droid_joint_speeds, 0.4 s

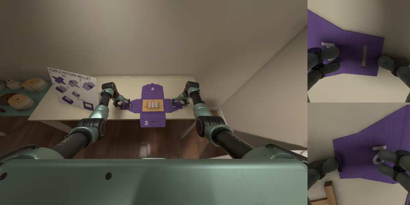R joints 36 2 45 13 -81 -94, 589 -215 11, 0 19 -98, -2 98 19, 55, tips 0 -37 133, 12 35 135, -12 35 135. L joints 34 6 48 16 -82 -95, 582 255 11, 0 -19 -98, -2 98 -19, 54, tips 0 36 134, 12 -35 135, -12 -35 135. Torso joints 797. Base. Head 0 57. Camera 124 0 765, 54 0 -84, 0 -100 0

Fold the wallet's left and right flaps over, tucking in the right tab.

[0.00, 0.00, 0.00, 0.00, 0.00, 0.00, 0.58, 0.000, 0.004, 0.000, 0.000, 0.000, 0.000, 0.000, 0.000, 0.000, 0.00, 0.00, 0.00, 0.00, 0.00, 0.00, 0.57, 0.000, 0.000, 0.000, 0.000, 0.000, 0.000, 0.000, 0.000, 0.000, 0.000, 0.000, 0.000, 0.000, 0.00, 0.00]
